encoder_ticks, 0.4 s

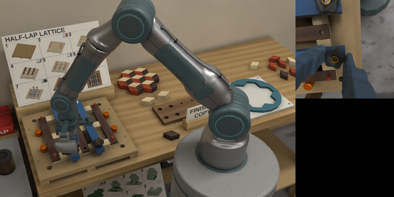R joints -57 41 108 -1 32 -11, 320 437 97, 0 -1 -100, -93 37 0, 38. Torso joints 298. Base. Camera -655 604 1077, 72 -34 -60, -41 -91 2
1404,2510,3278,2041,2408,1922,38,298,0,0,2048

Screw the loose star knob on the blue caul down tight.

1410,2524,3244,2048,2424,2496,31,298,0,0,2048
